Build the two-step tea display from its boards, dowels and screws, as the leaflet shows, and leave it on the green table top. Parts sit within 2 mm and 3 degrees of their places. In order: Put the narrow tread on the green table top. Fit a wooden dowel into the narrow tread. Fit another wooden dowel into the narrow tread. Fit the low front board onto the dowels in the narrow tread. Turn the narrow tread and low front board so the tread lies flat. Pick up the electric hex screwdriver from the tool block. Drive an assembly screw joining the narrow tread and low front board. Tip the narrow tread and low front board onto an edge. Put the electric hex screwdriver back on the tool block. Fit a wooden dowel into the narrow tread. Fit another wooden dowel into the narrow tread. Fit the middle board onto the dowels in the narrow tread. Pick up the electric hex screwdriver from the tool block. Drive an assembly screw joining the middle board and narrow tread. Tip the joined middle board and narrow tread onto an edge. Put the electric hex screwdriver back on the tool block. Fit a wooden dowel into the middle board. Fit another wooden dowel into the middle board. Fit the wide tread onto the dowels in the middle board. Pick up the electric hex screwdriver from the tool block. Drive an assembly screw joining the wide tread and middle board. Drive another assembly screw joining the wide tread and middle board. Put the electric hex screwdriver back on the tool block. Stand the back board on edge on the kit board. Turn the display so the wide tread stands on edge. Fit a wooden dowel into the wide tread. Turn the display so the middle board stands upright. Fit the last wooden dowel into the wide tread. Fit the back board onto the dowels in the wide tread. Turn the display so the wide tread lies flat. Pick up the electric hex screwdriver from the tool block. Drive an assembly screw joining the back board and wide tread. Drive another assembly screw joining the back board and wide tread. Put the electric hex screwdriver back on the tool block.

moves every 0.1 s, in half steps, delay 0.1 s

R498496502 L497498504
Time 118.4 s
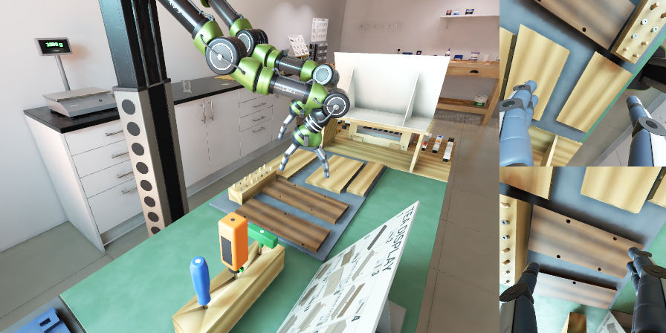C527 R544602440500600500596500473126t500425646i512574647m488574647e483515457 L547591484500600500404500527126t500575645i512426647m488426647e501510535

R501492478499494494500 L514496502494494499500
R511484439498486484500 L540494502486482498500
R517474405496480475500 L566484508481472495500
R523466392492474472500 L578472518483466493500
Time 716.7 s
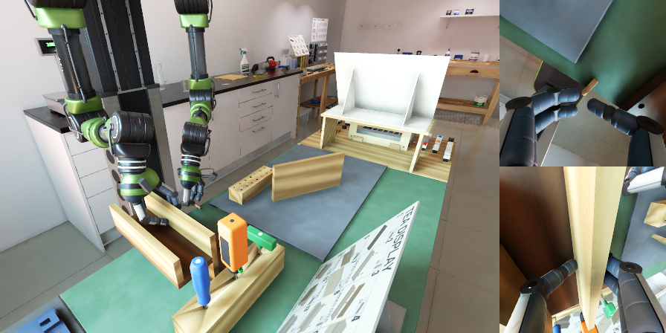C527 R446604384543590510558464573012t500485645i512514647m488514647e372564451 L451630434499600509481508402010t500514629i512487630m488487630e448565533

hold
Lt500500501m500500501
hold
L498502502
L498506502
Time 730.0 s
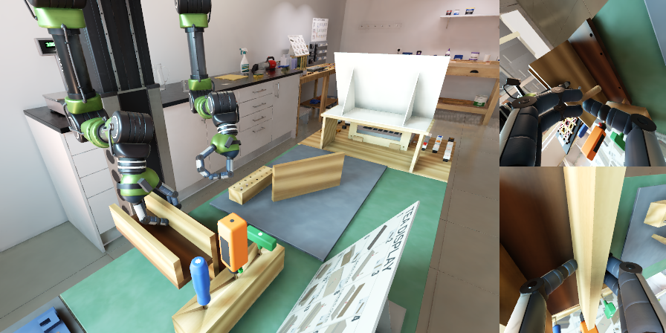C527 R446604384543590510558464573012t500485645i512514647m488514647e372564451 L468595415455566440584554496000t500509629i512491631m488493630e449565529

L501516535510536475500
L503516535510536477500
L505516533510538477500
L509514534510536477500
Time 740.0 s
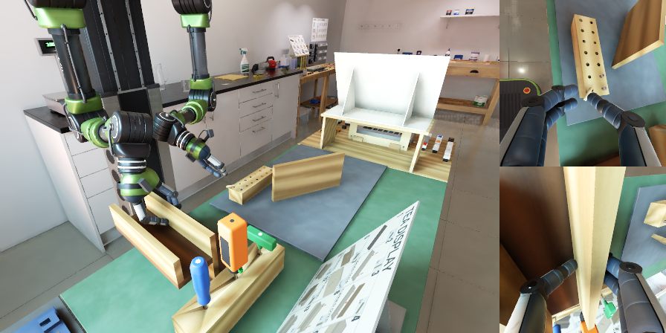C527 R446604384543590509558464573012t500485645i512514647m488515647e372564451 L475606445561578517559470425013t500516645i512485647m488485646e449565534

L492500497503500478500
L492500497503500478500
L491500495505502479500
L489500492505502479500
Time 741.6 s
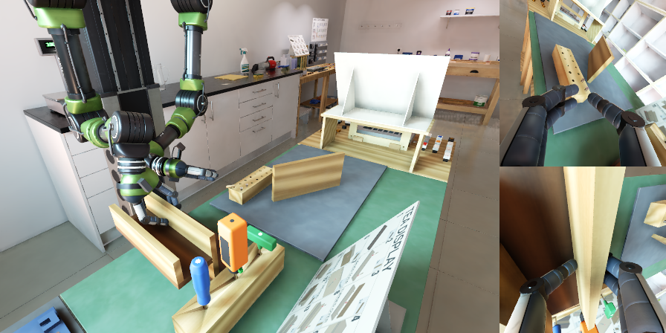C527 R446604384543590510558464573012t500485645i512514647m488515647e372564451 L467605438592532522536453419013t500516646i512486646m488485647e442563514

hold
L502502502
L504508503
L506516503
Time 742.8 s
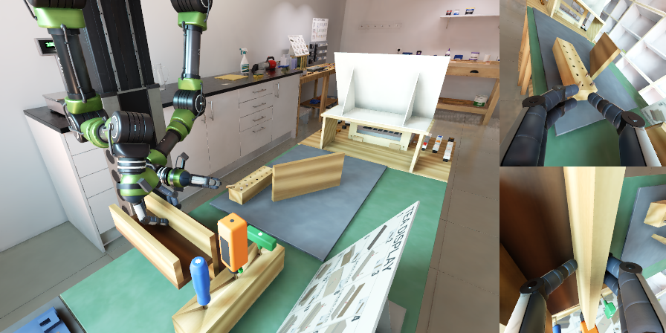C527 R446604384543590510558464573012t500485645i512514647m488514647e372564451 L470613438592531522535453419013t500516646i512486646m488485647e440562510

L511518506
L514516504
L514514504
L514512504
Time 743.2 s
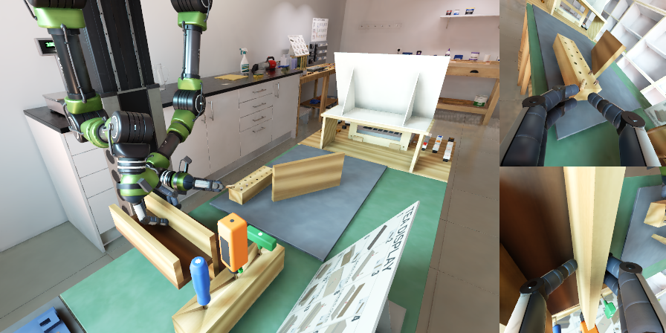C527 R446604384543590510558464573012t500485645i512514647m488514647e372564451 L472617439592531522535453419013t500516646i512486646m488485647e440562509

L509508505
hold
hold
hold
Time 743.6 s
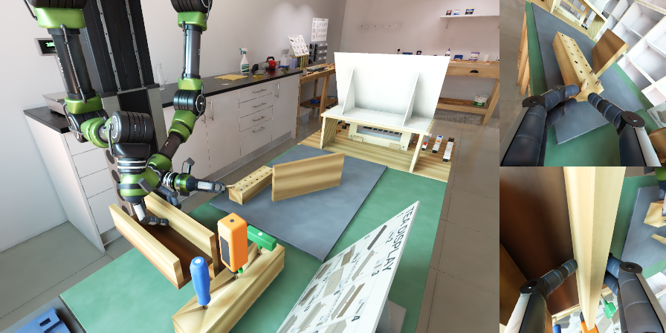C527 R446604384543590510558464573012t500485645i512514647m488514647e372564451 L474618439592531522535453419013t500516646i512486646m488485647e441562509

L508502503
L514504504
L517504507
L515504506
L513502506
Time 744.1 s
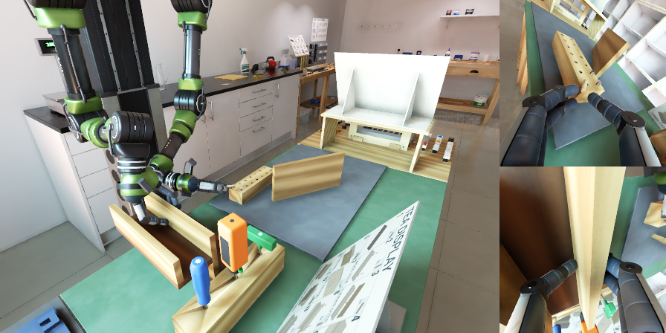C527 R446604384543590510558464573012t500485645i512514647m488514647e372564451 L476619439592531522535453419013t500516646i512486646m488485647e441562509

L511502506
hold
hold
L502500502
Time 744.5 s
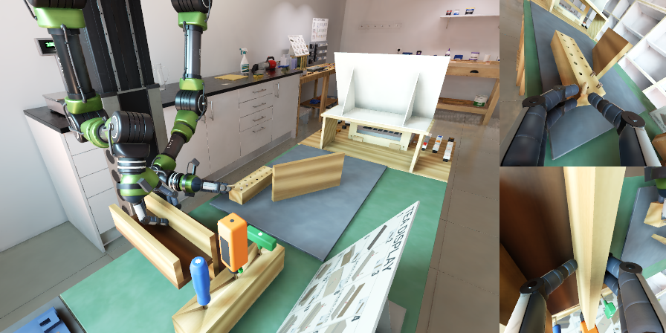C527 R446604384543590510558464573012t500485645i512514647m488514647e372564451 L478620440592531522535453419013t500516646i512486646m488485647e442563510

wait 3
Lt500494500i500505500m500505500
hold
Lt500494500i500505500m500506500
Lt500494500i500505500m500503500
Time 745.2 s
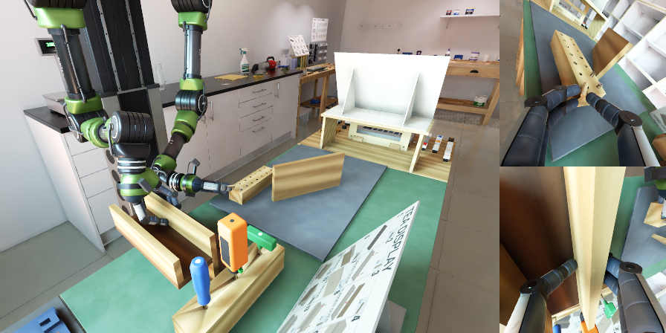C527 R446604384543590510558464573012t500485645i512514647m488514647e372564451 L478620440592531522535453419006t500512646i512489647m488488647e442563510

Lt500497500i500505500m500500499
Lt500497499i500502499m500503499
Lt500494497i500504498m500505498
Li500504497
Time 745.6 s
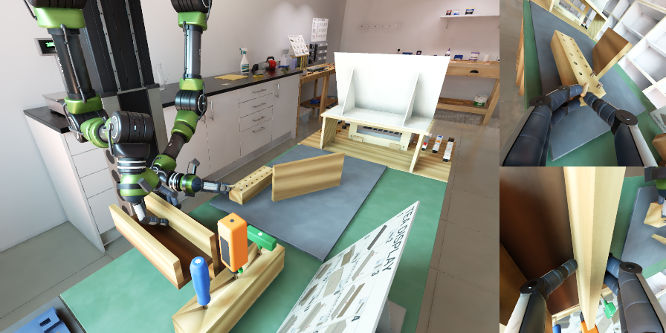C527 R446604384543590510558464573012t500485645i512514647m488514647e372564451 L478620440592531522535453419002t500509646i512491647m488490646e442563510

Lt500494497i500506497m500506498
Lm500504499
Li500507498
hold
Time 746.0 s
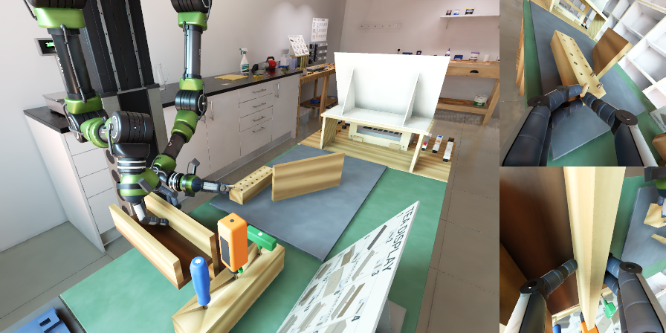C527 R446604384543590510558464573012t500485645i512514647m488514647e372564451 L478620440592531522535453419000t500507645i512490647m488494646e442563510

hold
hold
hold
hold
hold
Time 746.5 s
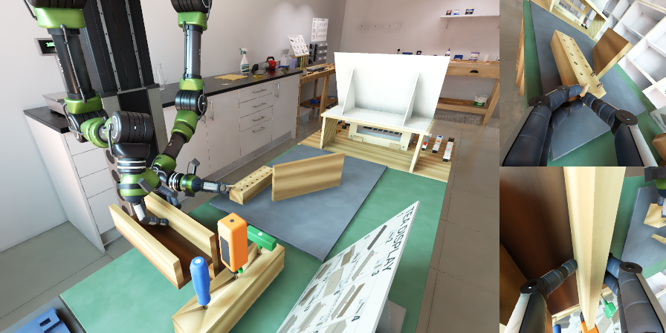C527 R446604384543590510558464573012t500485645i512514647m488514647e372564451 L478620440592531522535453419000t500507645i512491647m488494646e442563510

hold
Li500507497m500501500
hold
hold
hold
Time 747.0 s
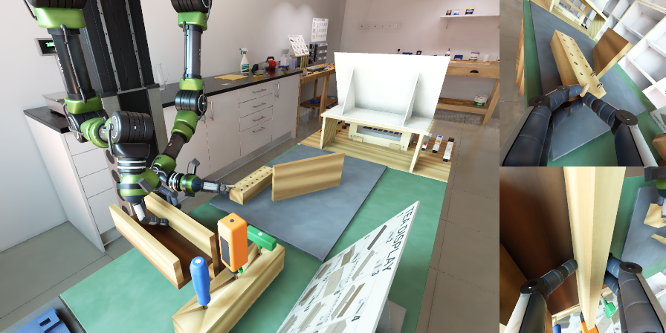C527 R446604384543590510558464573012t500485645i512514647m488514647e372564451 L478620440592531522535453419000t500507645i512491647m488494646e442563510

L502492502
L502484502
L504478503
L504478503
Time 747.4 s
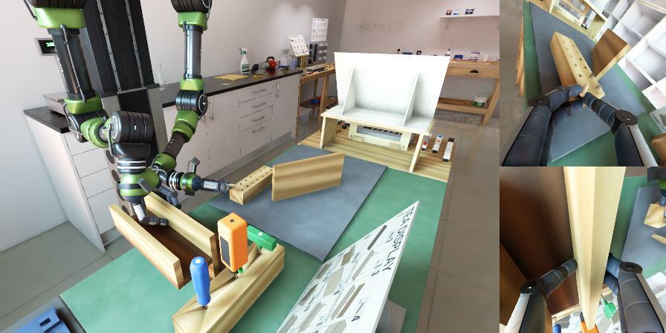C527 R446604384543590510558464573012t500485645i512514647m488514647e372564451 L478618440592531522535453419000t500507645i512491647m488494646e443563512

L502484502
hold
hold
Lt500496499m500502499
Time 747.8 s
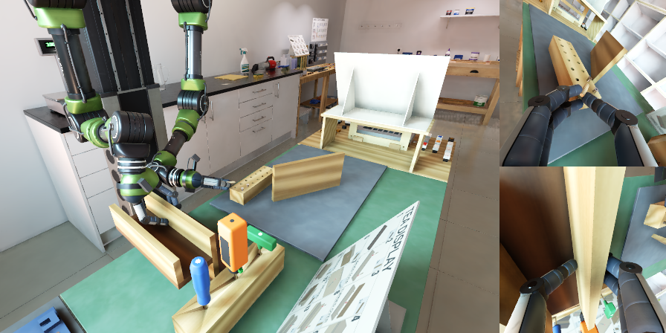C527 R446604384543590510558464573012t500485645i512514647m488514647e372564451 L479616440592531522535453419000t500507645i512491647m488494646e443563513

hold
L500496502
L494484501
L490470502
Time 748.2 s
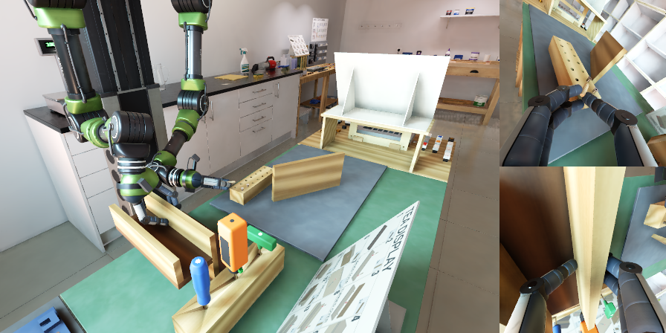C527 R446604384543590510558464573012t500485645i512514647m488514647e372564451 L478615440592531522535453419000t500508646i512491647m488496645e443563513

L491454507497500504500
L498442514498500512500
L510430528496498524500
L521422538495498536500
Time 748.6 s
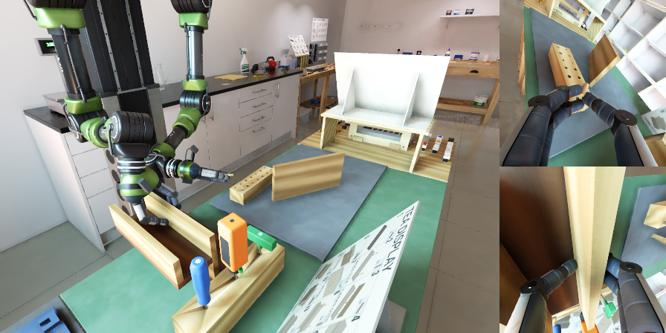C527 R446604384543590510558464573012t500485645i512514647m488514647e372564451 L477607441591536522538454420000t500508646i512491647m488496645e445564518

L521426538494498542500
L516434531494498542500
L505448519494498542500
L499460508494498542500
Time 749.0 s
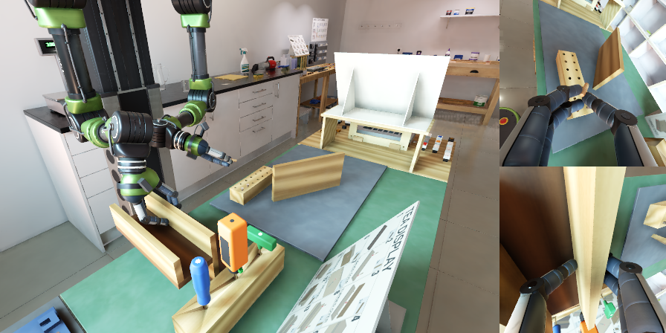C527 R447604384543590510558464573012t500485645i512514647m488515647e372564451 L480595447578559522550462422000t500508646i512491647m488496645e449565531

L492474499495498544500
L489482492495498544500
L484490487495498544500
L480496485493496543500
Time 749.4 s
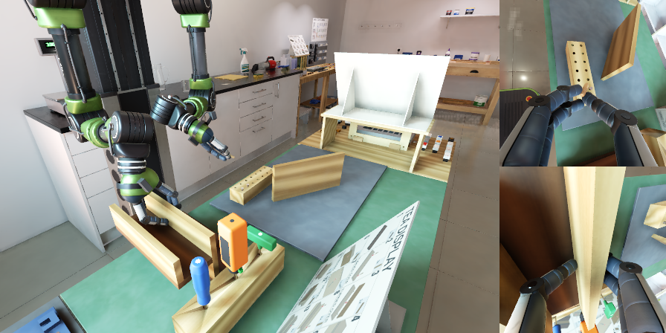C527 R446604384543590510558464573012t500485645i512514647m488515647e372564451 L479591447559578520559475423000t500508646i512491647m488496645e449565533

L477502480493496543500
L473508476493498543500
L470512469493498543500
L467518467493498543500
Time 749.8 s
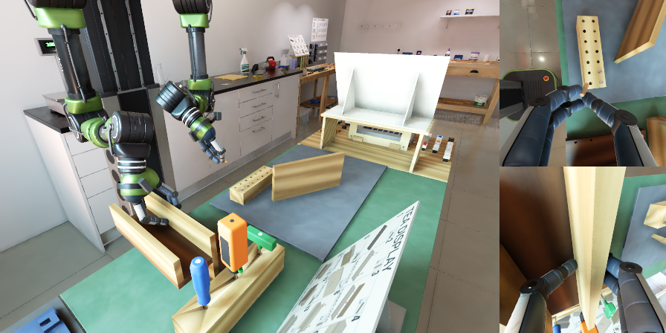C527 R446604384543590509558464573012t500485645i512514647m488515647e372564451 L473593442532593517566491425000t500508646i512491647m488496645e449565528

L463526462493498543500
L458534455493498545500
L452546446493498545500
L447556439493498545500
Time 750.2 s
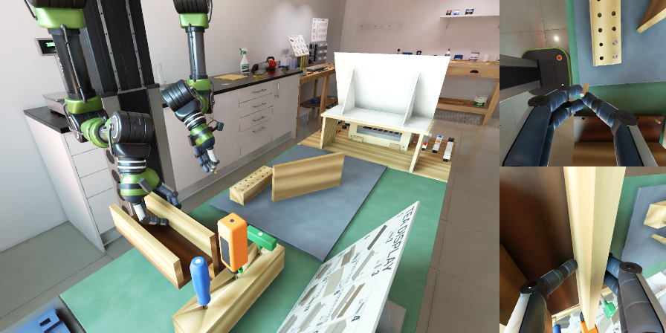C527 R446604384543590509558464573012t500485645i512514647m488515647e372564451 L466598435508599515567505426000t500508646i512491647m488496645e449565524

L442566432494498542500
L438572430494498540500
L436576427494498538500
L440572430495498534500
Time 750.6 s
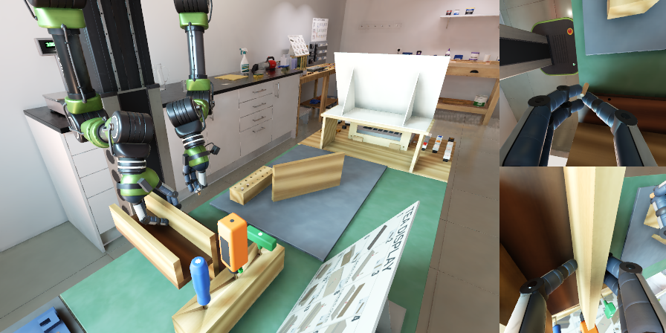C527 R446604384543590509558464573012t500485645i512514647m488515647e372564451 L455610422482598512565521427000t500508646i512491647m488496645e449564515

L459550453495498521500
L479524479497498510500
hold
hold
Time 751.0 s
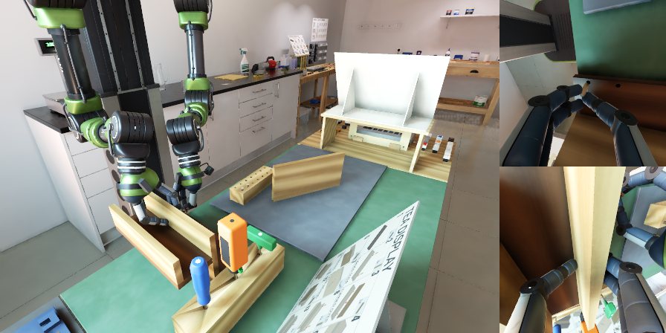C527 R446604384543590510558464573012t500485645i512514647m488514647e372564451 L448618414470595510563528427000t500508646i512491647m488496645e450562508

hold
hold
hold
L500502502497500504500
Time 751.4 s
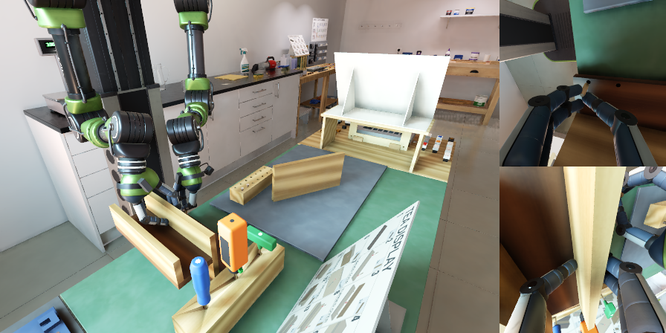C527 R446604384543590510558464573012t500485645i512514647m488514647e372564451 L448618414470595510563527427000t500508646i512491647m488496645e450562508

L502506502493500505500
L501508504493500507500
L501508504493500507500
L499506504
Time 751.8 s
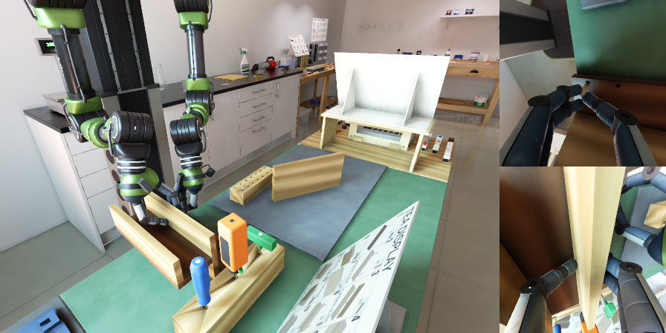C527 R446604384543590510558464573012t500485645i512514647m488514647e372564451 L448619414467594507562527426000t500508646i512491647m488496645e450563509

hold
L500504502
L500506502
L500508502
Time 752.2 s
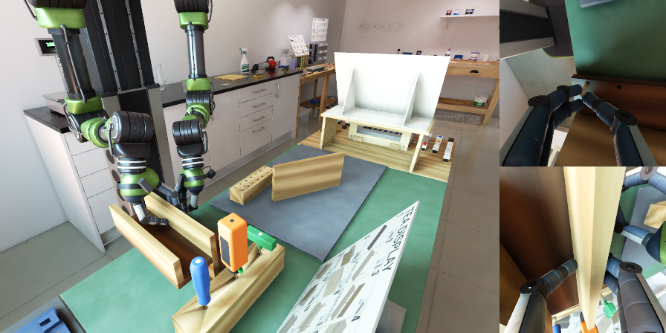C527 R446604384543590510558464573012t500485645i512514647m488514647e372564451 L448620414466594505561527426000t500508646i512491647m488496645e450563510

L500508502
L500506502
hold
hold
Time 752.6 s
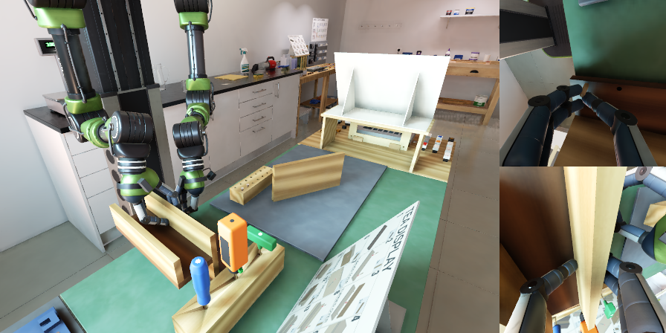C527 R447604384543590510558464573012t500485645i512514647m488515647e372564451 L448622414465594505561527426000t500507646i512491647m488496645e450563510

hold
L500502502
hold
L500502502
Lt500498499i500506498
Lt500499500i500502499
Lt500501500i500499500m500499500
Lt500502500i500498500m500497500
Lt500504500i500497500m500496500
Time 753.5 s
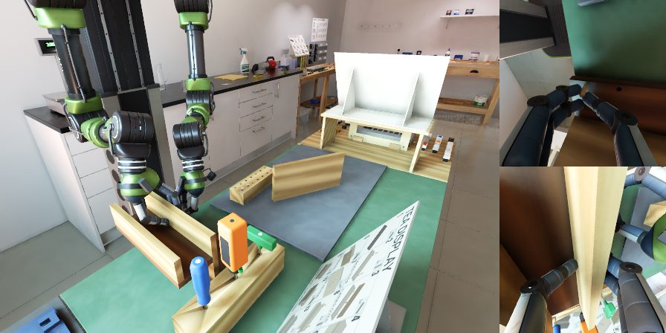C527 R447604384543590510558464573012t500485645i512514647m488515647e372564451 L448622414466594505561527426000t500508646i512489647m488495645e450563510

Lt500504500i500496500m500495500
Lt500507500i500496500m500494501
Lt500505500i500498500m500494502
Lt500503500
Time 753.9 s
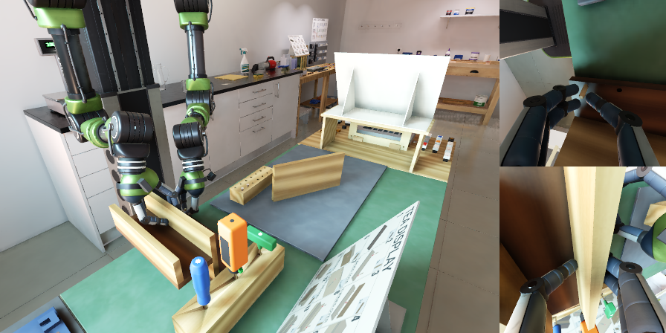C527 R446604384543590510558464573012t500485645i512514647m488515647e372564451 L448622414466594505561527426010t500514646i512485647m488489645e450563510

hold
hold
Lm500499500
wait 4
L500486502
Rm500494498 L499474504498500498500
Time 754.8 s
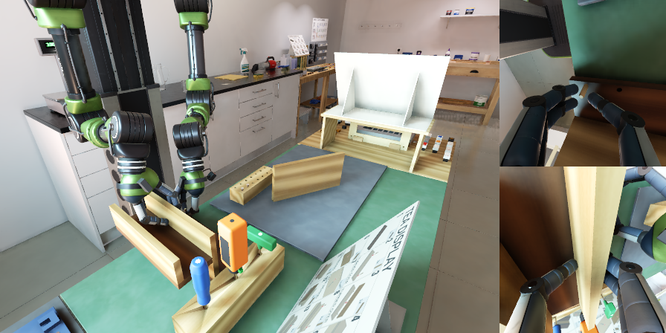C527 R446604384543590510558464573012t500485645i512514647m488515647e372564451 L448622414466594505561527426013t500516646i512485647m488486647e450563510

L497472508496502489500
L494480511491504478500
L492488515488504472500
L492494515487504468500
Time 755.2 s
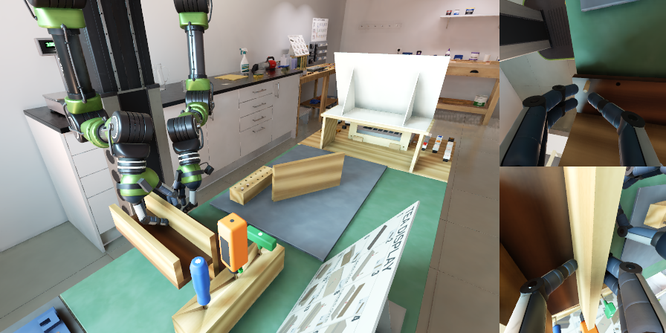C527 R446604384543590510558464573012t500485645i512514647m488514647e372564451 L447618415476597501562517424013t500516646i512485647m488486647e449564514

L491498517485504465500
L492498515485506463500
L491498517485506463500
L492498515487506466500
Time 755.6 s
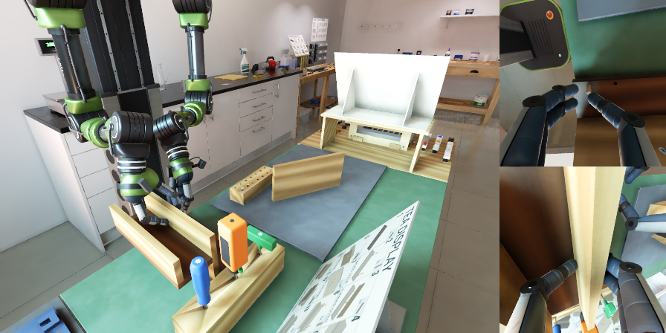C527 R446604384543590510558464573012t500485645i512514647m488514647e372564451 L447618417495600494562498421013t500516646i512485647m488486647e448564519

L492500511491504476500
L495498505
hold
hold
